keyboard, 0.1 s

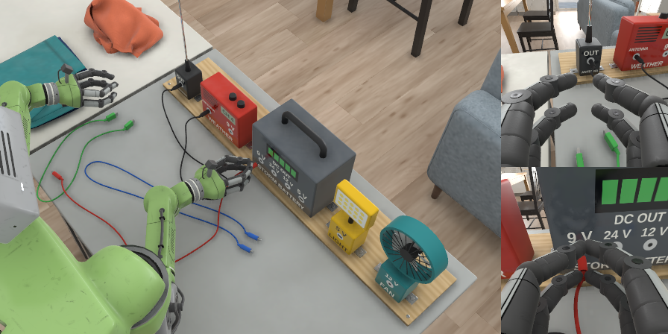R -15 1249 862, 80 21 56, 58 1 -82, 0, tips 18 -3 146, 18 6 148, -18 7 147, -18 -10 147. L -395 1196 1103, 86 28 43, 45 0 -89, 15, tips 18 16 147, 18 -16 147, -18 -16 146, -18 16 147. Base. Camera 1331, 0 82 57, 100 0 0

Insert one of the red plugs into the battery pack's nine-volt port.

R> d3 w3
